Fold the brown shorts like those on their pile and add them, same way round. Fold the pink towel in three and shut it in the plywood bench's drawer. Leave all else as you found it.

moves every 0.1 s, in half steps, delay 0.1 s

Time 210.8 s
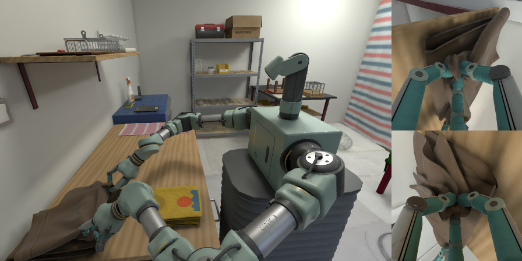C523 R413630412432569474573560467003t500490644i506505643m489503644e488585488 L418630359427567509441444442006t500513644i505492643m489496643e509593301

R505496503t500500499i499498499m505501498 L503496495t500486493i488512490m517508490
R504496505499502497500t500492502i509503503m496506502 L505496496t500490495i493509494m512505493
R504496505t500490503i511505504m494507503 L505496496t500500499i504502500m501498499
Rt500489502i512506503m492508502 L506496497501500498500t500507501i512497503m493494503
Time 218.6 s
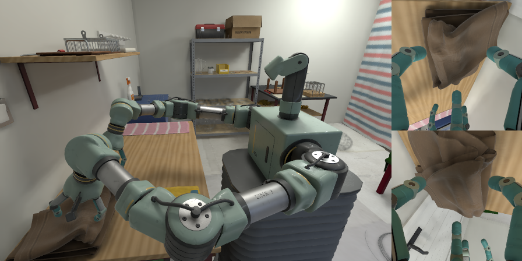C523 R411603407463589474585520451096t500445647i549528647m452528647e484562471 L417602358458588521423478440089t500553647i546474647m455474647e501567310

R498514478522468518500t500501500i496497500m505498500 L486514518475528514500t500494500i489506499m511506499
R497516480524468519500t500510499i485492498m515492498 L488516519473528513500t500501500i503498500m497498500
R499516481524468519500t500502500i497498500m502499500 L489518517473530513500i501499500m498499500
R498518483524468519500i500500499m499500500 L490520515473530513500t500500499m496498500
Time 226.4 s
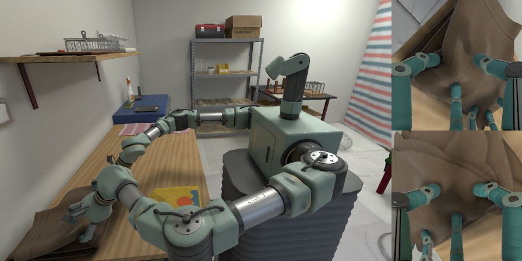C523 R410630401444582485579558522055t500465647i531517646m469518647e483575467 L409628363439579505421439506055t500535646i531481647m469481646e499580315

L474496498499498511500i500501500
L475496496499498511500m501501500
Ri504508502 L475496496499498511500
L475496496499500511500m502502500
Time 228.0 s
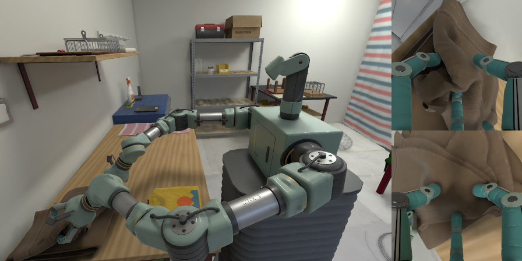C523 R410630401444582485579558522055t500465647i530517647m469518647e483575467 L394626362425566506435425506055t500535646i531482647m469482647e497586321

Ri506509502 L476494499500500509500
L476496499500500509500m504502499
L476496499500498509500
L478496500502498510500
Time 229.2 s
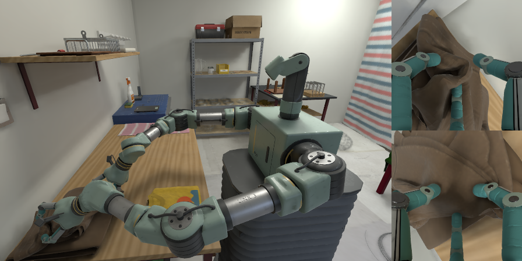C523 R410630401444582485579558522055t500465647i531518646m470518647e483575467 L383625362416554507447416505054t500535646i531482647m471483646e496589328

L480494503500500509500
Rm499501500 L480494503500500509500
L480494503499500511500m500499500
L482494504501500512500
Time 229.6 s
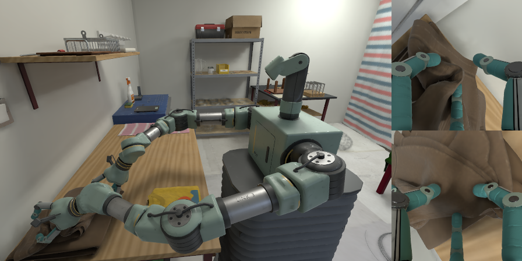C523 R410630401444582485579558522055t500465647i531518646m470518647e483575467 L379624362413550507451413505054t500535646i531482647m471483646e495590331

L482494504501500512500m499499500
L482494504502498510500
Ri507510503 L485494503500498509500m499499500
L491496504501500507500
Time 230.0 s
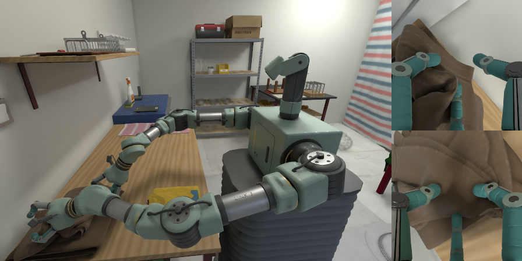C523 R410630401444582485579558522055t500465647i531518646m469518647e483575467 L375623363411545507456410504054t500535646i531482647m470482646e495591336

L496496503m499500500
hold
Rm500499500
hold
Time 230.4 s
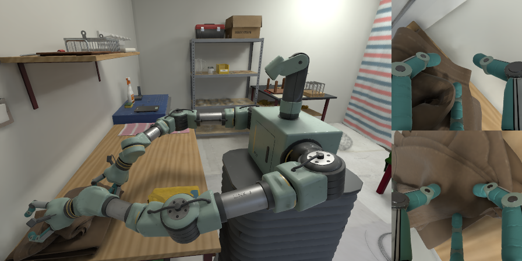C523 R410630401444582485579558522055t500465647i531518647m469518647e483575467 L374623363410542507458409504055t500535646i531482647m469482646e494591337

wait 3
L509498500499500497500
Ri507510501 L516500499498500495500
L522500498499500493500
L526498498500500491500
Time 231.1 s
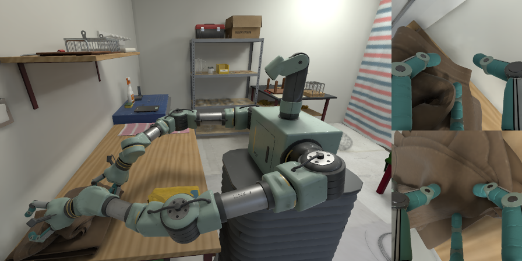C523 R410630401444582485579558522055t500465647i531518647m469518647e483575467 L375623363410544507457410504055t500535646i531482647m469482646e495591335

L528498499499500488500
L528498499499500488500
L530498500499500488500
L528498499499500488500
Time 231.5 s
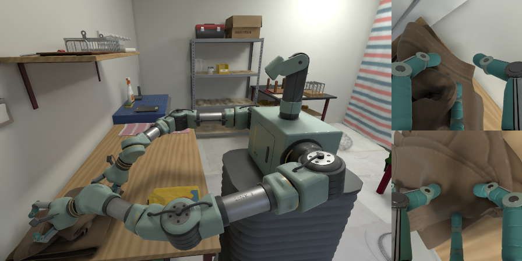C523 R410630401444582485579558522055t500465647i531518646m469518647e483575467 L378623363413549507452413504055t500535646i531482647m469483646e495590331

L527498501499500488500
L527498501499500488500
L528498499498500490500
L529498501498500490500
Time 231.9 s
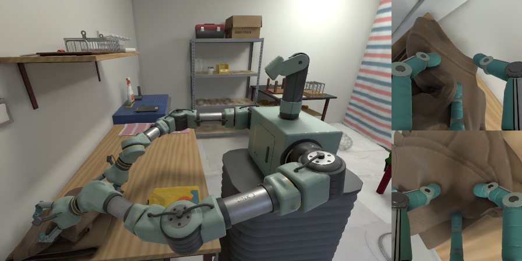C523 R410630401444582485579558522055t500465647i531518646m469518647e483575467 L382624362416554507446416504055t500535646i531482647m469483646e496589327

L529498501498500490500
L527496501500500491500
L527496501500500491500
L527496501500500491500
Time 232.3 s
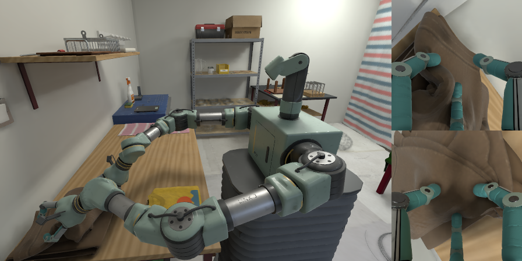C523 R410630401444582485579558522055t500465647i531518646m469518647e483575467 L386624362419558506442418505055t500535646i531482647m469483646e496587324

Ri506509502 L527498501498500490500
L525498500498500490500
L526498502498500490500
L526496502500500491500
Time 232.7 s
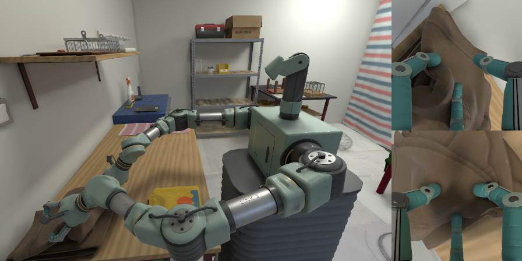C523 R410630401444582485579558522055t500465647i531518646m469518647e483575467 L390624362422562506438421505055t500535646i531482647m469483646e497586322

L526496502500500491500
L527496501500500491500
L526496502500500491500
L526496502498500490500
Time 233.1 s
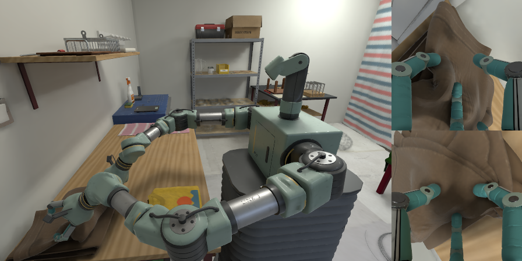C523 R410630401444582485579558522055t500465647i531518646m469518647e483575467 L394624362425565506435424505055t500535646i531482647m469483646e498584320

L526496502498500490500
L524496501498500490500
L524496501500500491500
L524496501500500491500
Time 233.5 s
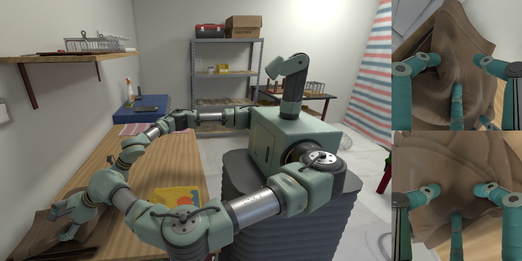C523 R410630401444582485579558522055t500465647i531518646m469518647e483575467 L398624362428569506431428505055t500535646i531482647m469483646e498582318

L524496501499500493500
Ri506509503 L526496502497500492500
L526496502497500492500
L524494501498500490500
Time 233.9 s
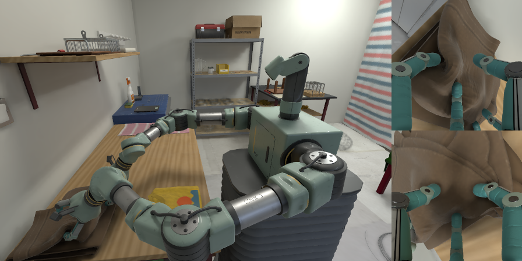C523 R410630401444582485579558522055t500465647i531518647m469518647e483575467 L401623362431572505428431506055t500535646i531482647m469483646e498581316

L524496501500500491500m500499501
L524496501500500491500
Ri507510501 L523496503500500491500
L523494503500500491500m500499500
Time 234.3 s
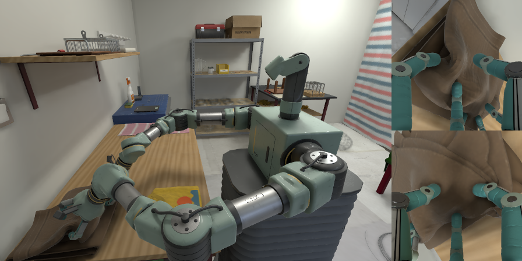C523 R410630401444582485579558522055t500465647i530518647m469518647e483575467 L405623362434575505425434506055t500535646i531482647m469483647e499579315

R501506503 L523494503500500491500
L524494501497500492500
L523494503497500492500
L523496503497500492500
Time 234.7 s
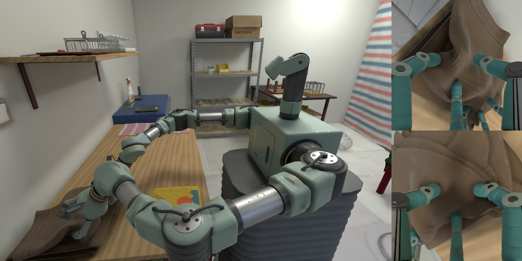C523 R410630401444582485579558522055t500465647i531518647m469518647e483575467 L408623362438578505422438506055t500535646i531482647m469483647e499577314

L523494503500500491500
L525494504500500491500
L521494502499500493500
hold
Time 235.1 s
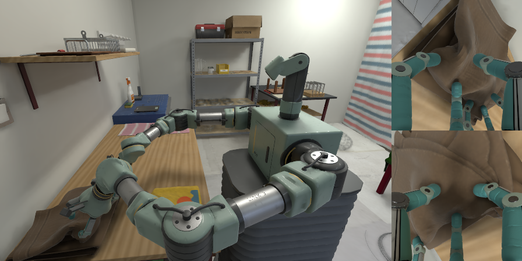C523 R410630401444582485579558522055t500465647i531518647m469518647e483575467 L412622363442581504419441506055t500535646i531482647m469482647e499576313

hold
Ri506509501
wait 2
Ri506508502 L502500501
L501504503
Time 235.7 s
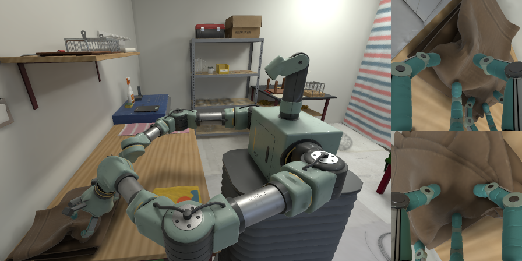C523 R410630401444582485579558522056t500465647i531518646m469518647e483575467 L413622363443582504418443506055t500535646i531482647m469482647e499575313

L501508503
L501512503
L502514501
L502514501
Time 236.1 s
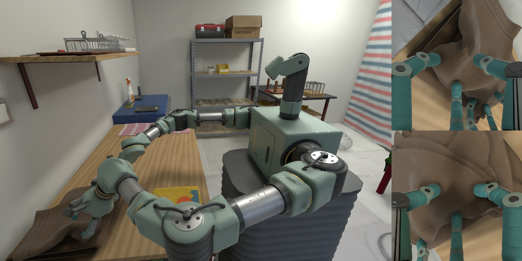C523 R410630401444582485579558522055t500465647i531518646m469518647e483575467 L413624363443582504418443506055t500535646i531482647m469482647e499577313

L502512501
L502512501
L504512502
L504514502
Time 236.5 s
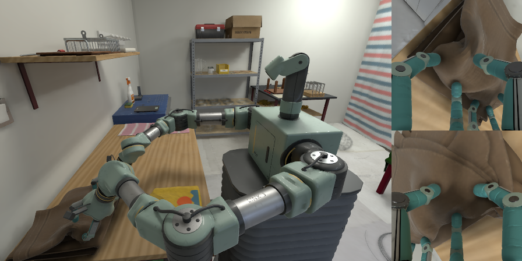C523 R410630401444582485579558522055t500465647i531518646m469518647e483575467 L413626363443582504418443506055t500535646i531482647m469482647e499578313

L503514504
L501514503
L501514503501502498500
Ri506507502 L502514501
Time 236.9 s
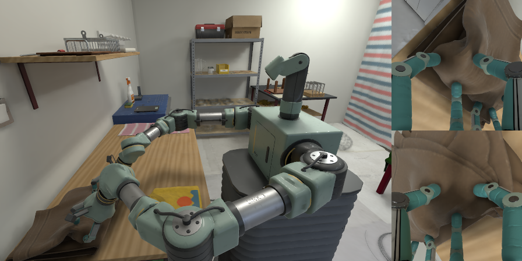C523 R410630401444582485579558522055t500465647i531518646m469518647e483575467 L413629363443582504418443507055t500535646i531482647m469482647e499579314

L502510501
L502506501
hold
hold
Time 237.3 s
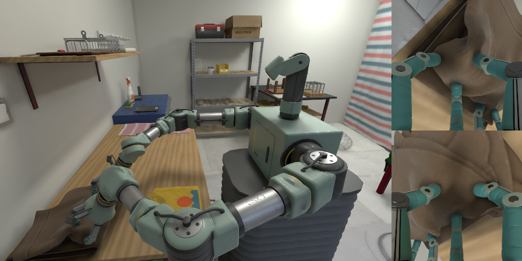C523 R410630401444582485579558522055t500465647i531518647m469518647e483575467 L413630363443582505418443507054t500535646i530483646m469482647e499580314

Li500499500
Ri505508502 Lm500500499
hold
Li501499500
Lm499499500
L504500502
L506500501m499499501
L509500500
L511500501
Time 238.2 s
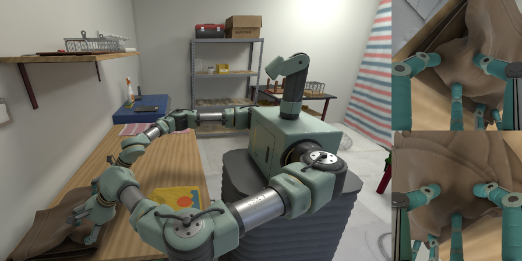C523 R410630401444582485579558522055t500465647i531518647m469518647e483575467 L414631363443582505418443507055t500536646i531483646m469482646e500581313

L511498501501498503500i500498500
L513498500
L513498500i500500501m501500500
L513498500i500501500
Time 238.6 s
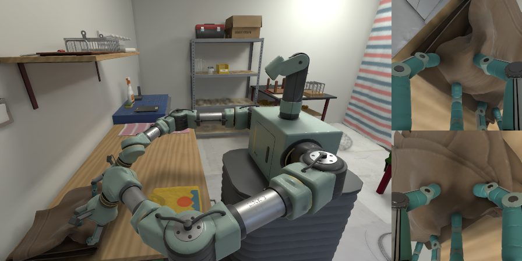C523 R410630401444582485579558522055t500465647i531518647m469518647e483575467 L415631363443582505419442506056t500536646i531481647m469482647e500581312

L512498502
L511498501
L511498501
hold
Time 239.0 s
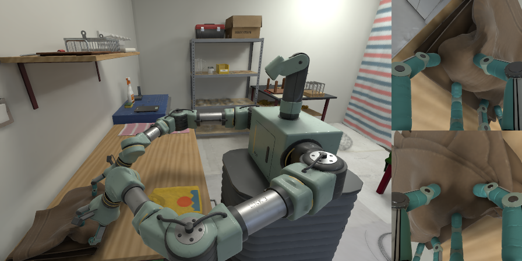C523 R410630401444582485579558522055t500465647i531518647m469518647e483575467 L417631363442582505419442506055t500536646i531482646m469482647e501581311

hold
hold
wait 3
R502494501t500498500i507509502m499501500 L504484502t500502500i501499500m498499500
R502480501t500496500i510510501m497502500 L508470502t500504500i503498500m497498500
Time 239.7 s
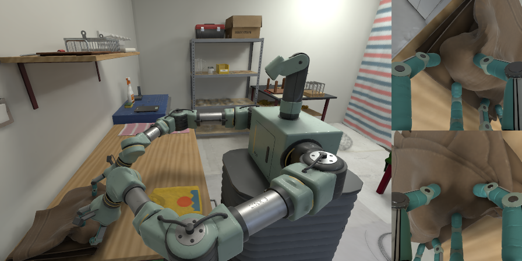C523 R410630401444582485579558522056t500464647i531518647m469518647e483575467 L417631363442582505419442506056t500536646i531482646m469482647e501581310

R502468501 L510458503t500503500
R503458504t500497500i510509500m497502500 L512454504t500504500i504498500m496498500
R503452504t500498500m497501500 L512452504
R504450502t500496500i505502500m496502500 L512452502t500504500i504498500m496498500
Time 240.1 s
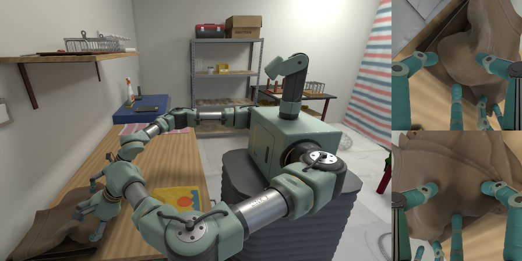C523 R410625401445582485579557522071t500460647i541528647m465520647e483571468 L418625363442582505419442506065t500541646i535480646m465480647e501577309

R504454502498502499500i498496499 L511454501
R502458501496504498500t500495500i498495499m496502500 L509458500504496497500t500504500i504498500m496498500
R502462501492510494500i497496499m497502500 L505462498509490496500
R501464503486516488500t500495500i501499500m496503500 L503462499515484492500t500504500i504498500m496498500
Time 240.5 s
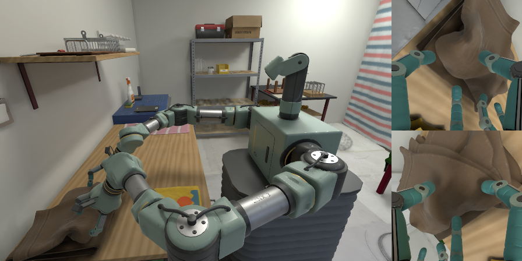C523 R410619401445582484580557519075t500455647i540524646m461522647e483568468 L420618363443582505418443504073t500545646i539478646m461478647e501573309

R503464504482522484500t500497500m497502500 L502464496519480490500t500503500i503498500
R501464507480526483500t500496500i503501500m496502500 L502464496522478489500t500504500i503498500m497498500
R502464510478528482500t500497500i503502500m497502500 L503464495524476488500t500504500i503498500m497498500
R501464512476528481500t500496500i503502500m497502500 L504462493524474488500t500504500i503498500m497498500
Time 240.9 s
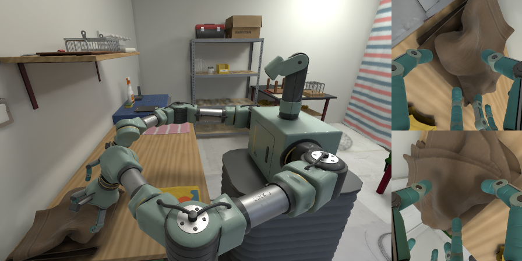C523 R410614402451585482586551503083t500450647i543525647m457525647e483566467 L420613363447585508415448488082t500549646i542476646m458476647e501571309

R502466514476528481500t500496500i504502500m496502500 L502464492524474488500t500504500i504497500m496498500
R501466519474530480500 L503464490525474486500t500503500i504498500m496498500
R501468521474530480500t500496500i504502500m496502500 L503466490525474486500t500505500i505497500m495497500
R500468522474532480500t500496500i503502500m497502500 L501466489527472487500t500503500i503498500m497498500
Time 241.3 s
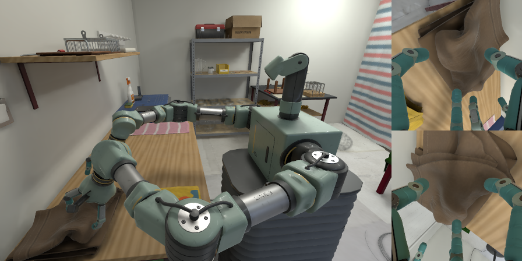C523 R410609404457587478590540483091t500446647i546527647m454527647e483564468 L420608361452587512415457470092t500554646i547473646m453473647e501569309

R500470525474530480500t500495500i505503500m495503500 L502470488527472487500t500505500i504498500m496497500
R499472527476530481500i503502500m497502500 L500472487526472489500m497498500
R501474528476528481500t500495500i504503500m496503500 L500474487524474488500t500505500i505498500m495497500
R501476528478528482500t500497500i503502500m497502500 L500476487524474488500t500503500i503498500m497499500
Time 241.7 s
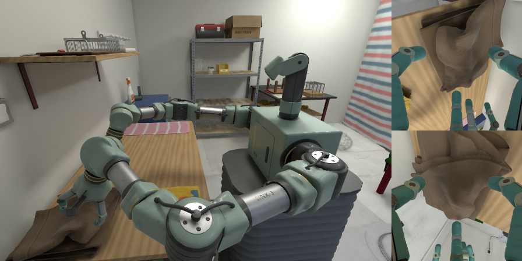C523 R409605407462589473589527464102t500441647i551529647m449529647e484563470 L420604359455588518418468452102t500559646i551471647m449470647e502569308

R500480530478526482500t500496500i504502500m496502500 L499478484523476487500t500504500i504497500m496498500
R500482530478526482500t500498500 L499482484522476489500i502498500m498499500
R500486530480524483500t500496500i504502500m496502500 L499484484522478489500t500504500i504498500m496498500
R501488528482524484500 L498486486521480491500m498499500
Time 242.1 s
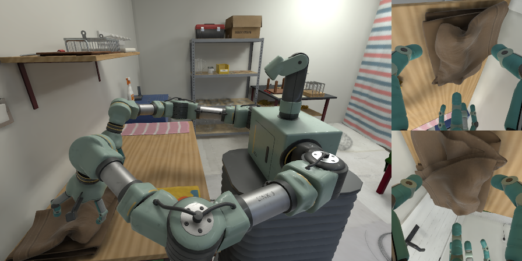C523 R409603412467589468585513449111t500437647i555532647m445532647e484563473 L419601357459588523424480439110t500564646i554468647m445469647e502568308

R501490528482522486500t500496500i504502500m496502500 L497488485519480490500t500504500i504498500m496498500
R501490528482522486500 L497490485518482491500
R501492528484520487500t500497500i503502500m497502500 L498492486516482490500t500503500i503498500m497498500
R502494526484518487500t500497500i503502500m497502500 L498494487515484492500t500503500m497498500
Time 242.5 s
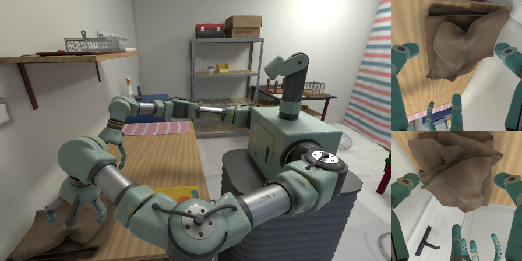C523 R409601416469588463579502439119t500433647i559534647m441534647e485564476 L418600355461588528430491430119t500568647i558466647m442467647e502569307

R503496524486518488500t500497500 L498494487515484492500t500503500i503498500
R503496524486516488500 L498496487514486494500i502499500
R501496519 L498496490
L501498494505494498500
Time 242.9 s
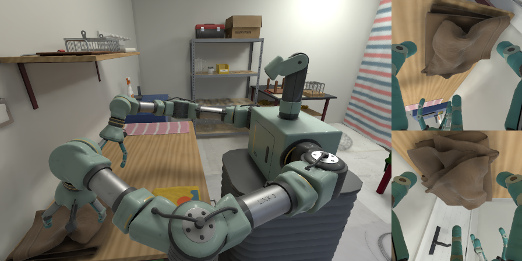C523 R409601419472587459573492432124t500430647i561535647m439535647e485565479 L418600353462587531435499424124t500571647i561465647m440465647e502569307

hold
hold
hold
L498498504496504503500t500498500
L495500506493508505500t500493501i494503501m505503501
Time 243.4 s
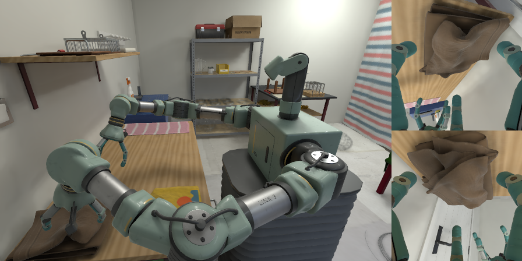C523 R408601420472587459573491432124t500430647i561535647m439535647e485565479 L418600353462587532436500423124t500570647i561465647m440465647e502570307

L491504509487510507500t500497500i498501500m502501500
L488506510486512509500t500495501i494504501m506503501
L488506510485514508500t500487501i483510501m517510501
L487506511485514508500t500498499i498501499m502501499
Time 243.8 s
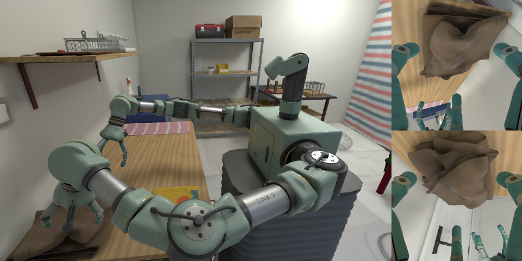C523 R408601420472587459573491432124t500430647i561535647m439535647e485565479 L416601354460587529432493427112t500564647i556468648m445468648e501569309

L487506511484516510500t500502499i502499499
L487508511483516511500t500500499i497502499m502501499
L485510512483518511500t500500499i500500499m500500499
L484510514480518512500t500495500i494503500m506503500
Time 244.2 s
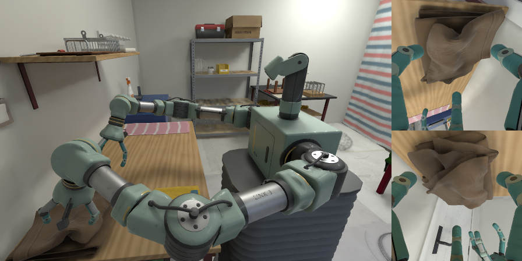C523 R408601420472587459573491432124t500430647i561535647m439535647e485565479 L413602355458587525427484434101t500560647i550471647m450471647e500569312

L481510515480520512500t500486500i485508499m515509499
L482510513479520514500t500496500i496503500m504502500
L481510515479520514500t500489499i487508498m513507498
L481512515477522513500t500502500i504498500m496498500
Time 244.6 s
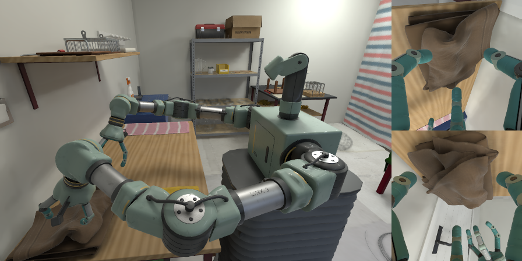C523 R408601420472587459573491432124t500430647i561535647m439535647e485565479 L410604357455587520422472444082t500552647i541476647m458476647e498569315

L480512517476522515500t500501500m496498500
L479512514476522515500t500500501i504497500m496498500
L478512516476522515500t500497500
L481514515476522515500t500496500i497502500m503502500
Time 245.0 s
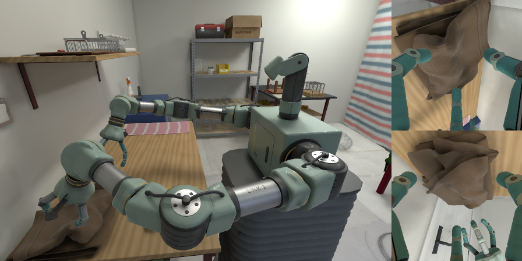C523 R408601420472587459573491432124t500430647i561535647m439535647e485565479 L406607359450586515419460458083t500550647i542475646m457475646e497569319

L481512515476522515500t500497500i495503500m505503500
L481512515477522513500t500490499i486508498m514508498
L481510515477522513500t500498500i498501500m502501500
L482510513480520512500t500489498i489506498m511506498
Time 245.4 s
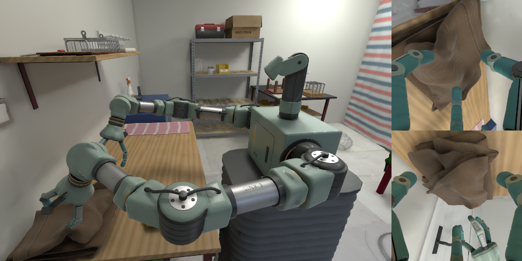C523 R408601420472587459573491432124t500430647i561535647m439535647e485565479 L402609361446583511418450474065t500543646i534480646m466480646e496570322

L483510511480518512500t500499500i502499501m498499501
L485510512480518512500t500498501i501500501m500500501
L487508511483518511500
L488506510484516510500t500497500i499500500m501501500
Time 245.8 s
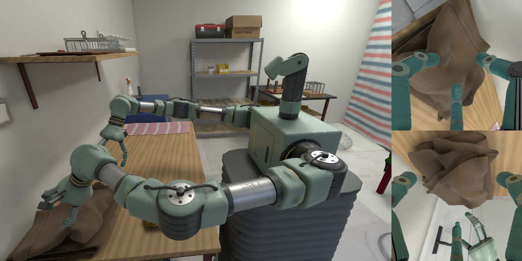C523 R408601420472587459573491432124t500430647i561535647m439535647e485565479 L399611363442581508419443488062t500540647i533481646m467481646e495571324

L488506510484514510500t500495499i493504499m506504499
L488506510485514510500t500497500i497501500m503502500
L488506510486514509500t500493498i493504498m508504498
L490506506487512507500t500500501i501499501m499499501
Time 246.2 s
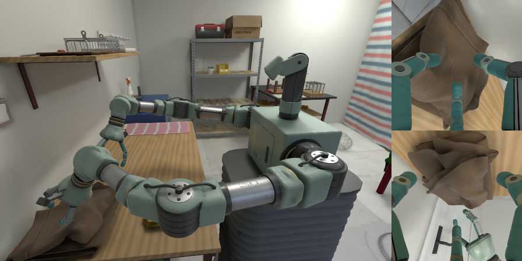C523 R408601420472587459573491432124t500430647i561535647m439535647e485565479 L396612365438578506422438499053t500535646i530483646m470483646e494572326

L494504503490510506500t500501501i502499501
hold
hold
hold
